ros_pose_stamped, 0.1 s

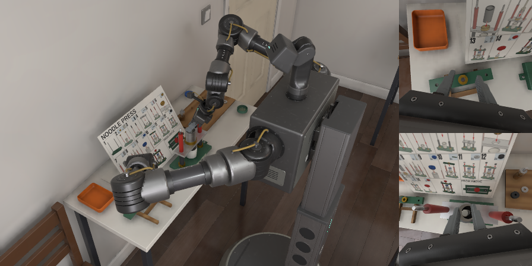R 490 -23 186, 49 15 -86, 29 -96 0, 25. L 520 311 86, 45 -17 -88, -35 -94 0, 48. Base. Camera -260 1092 1322, 40 -64 -66, -85 -53 -1
right_pose: {position: {x: 0.4897, y: -0.0235, z: 0.1864}, orientation: {x: -0.953, y: -0.143, z: -0.265, w: 0.041}}
right_gripper: {position: 0.0253}
left_pose: {position: {x: 0.5203, y: 0.3114, z: 0.0857}, orientation: {x: 0.954, y: -0.171, z: 0.241, w: 0.044}}
left_gripper: {position: 0.0479}
base: {forward: 0.0000, left: 0.0000, turn_left: 0.000}

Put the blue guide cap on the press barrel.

right_pose: {position: {x: 0.4873, y: -0.0243, z: 0.1913}, orientation: {x: -0.952, y: -0.143, z: -0.266, w: 0.042}}
